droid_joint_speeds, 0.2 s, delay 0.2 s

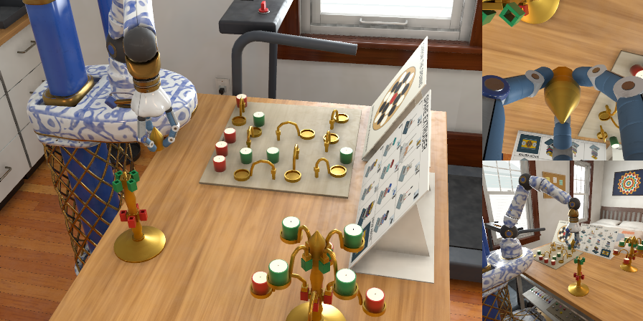R joints 30 20 -34 104 13 60 -144, 286 -365 262, 0 0 -100, 27 96 0, 21, tips 0 -19 146, 16 10 146, -16 9 146. Torso joints 575. Base. Camera 832 -1457 1050, -24 78 -58, 97 25 -6

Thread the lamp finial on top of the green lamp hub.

[0.35, 0.29, 0.00, -0.34, 0.13, 0.10, -0.47, 0.95, 0.000, 0.000, 0.000, 0.000, 0.000, 0.000, 0.000, 0.000, 0.000, 0.001, 0.000, 0.000, 0.00]
